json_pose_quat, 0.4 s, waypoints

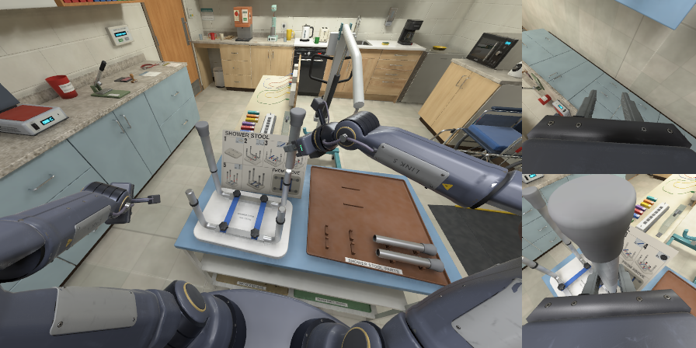R 533 -1 378, 52 56 -64, 73 -68 -1, 30. L 309 502 240, 40 50 -77, -82 -17 -54, 45. Base. Camera 52 15 728, 69 12 -71, 18 -98 0
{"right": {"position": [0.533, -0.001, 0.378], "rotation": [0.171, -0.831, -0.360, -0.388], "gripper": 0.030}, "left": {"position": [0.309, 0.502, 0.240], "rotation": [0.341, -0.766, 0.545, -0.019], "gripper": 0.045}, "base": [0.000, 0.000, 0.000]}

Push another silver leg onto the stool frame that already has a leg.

{"right": {"position": [0.533, -0.001, 0.348], "rotation": [0.168, -0.832, -0.361, -0.387], "gripper": 0.000}, "left": {"position": [0.310, 0.503, 0.240]}}
